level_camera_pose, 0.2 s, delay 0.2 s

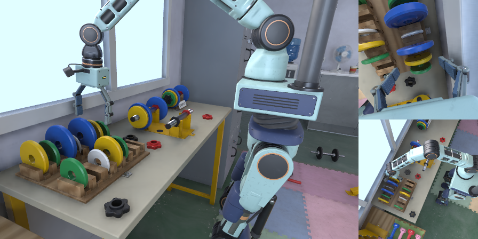R -297 260 767, -7 100 4, -91 -8 40, 121. Base. Camera 377, 2 31 95, 100 -5 0
R426565442493600504409492540121 B500500500

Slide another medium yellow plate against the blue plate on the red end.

R425569442493600504409491540121
